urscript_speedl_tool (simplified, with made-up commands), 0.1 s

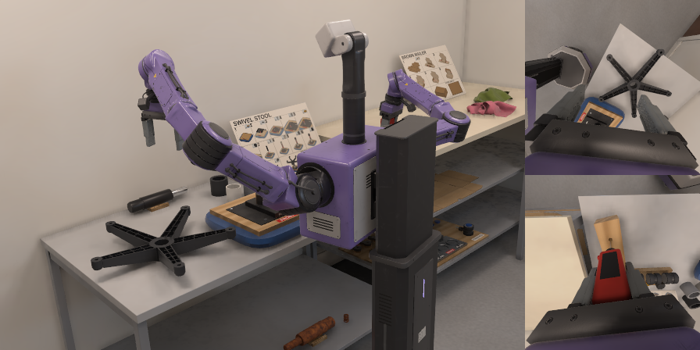R 450 676 2275, -16 98 13, -65 0 -76, 46. L -295 466 1579, 0 100 0, -87 0 49, 94. Base. Camera 1600, -2 34 94, 100 6 0

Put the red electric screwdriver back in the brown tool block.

right: speedl(in_tool([0.023, -0.002, 0.097, 0.00, 0.00, 0.00]), a=5)
right: rq_move(157)
left: speedl(in_tool([0.004, -0.001, 0.001, 0.00, 0.00, 0.00]), a=5)
left: rq_move(0)
set_base([0.000, 0.000, 0.00])
